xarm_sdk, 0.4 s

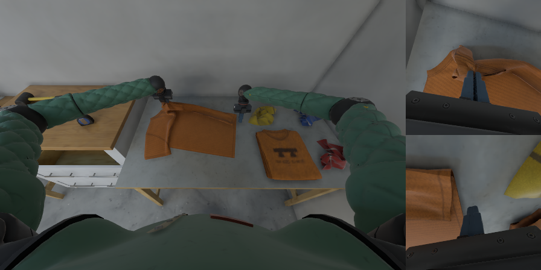R 811 -272 828, -34 0 -94, 0 -100 0, 0. L 873 244 959, 46 0 -89, 0 -100 0, 3. Base. Head 0 53. Camera 141 0 1552, 60 0 -80, 0 -100 0
right.set_servo_cartesian([811.1, -271.6, 827.5, 179.7, 20.0, -0.3])
right.set_gripper_position(0)
left.set_servo_cartesian([872.6, 243.8, 958.6, -179.8, -27.7, 0.0])
left.set_gripper_position(25)
base.move(0.0, 0.0, 0.0)
head.move(0.0, 52.7)

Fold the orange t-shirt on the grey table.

right.set_servo_cartesian([787.8, -271.2, 826.8, 180.2, 13.6, -0.2])
left.set_servo_cartesian([806.0, 245.0, 927.7, -180.3, -38.9, -0.1])
left.set_gripper_position(0)
base.move(-0.1, 0.1, 0.0)
head.move(-0.1, 52.6)
